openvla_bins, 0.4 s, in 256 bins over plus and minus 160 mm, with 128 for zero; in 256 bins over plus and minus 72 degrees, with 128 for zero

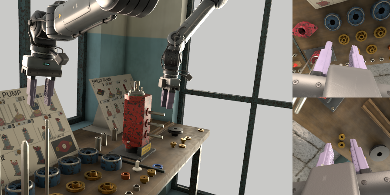R 90 34 1243, -11 98 14, -44 -18 88, 35. L -301 9 799, -15 97 17, 76 0 66, 36. Base. Camera 452, 7 -98 -18

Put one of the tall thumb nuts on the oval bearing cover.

154 204 150 129 159 129 97 128 128 128 128 128 128 98 128 128 128
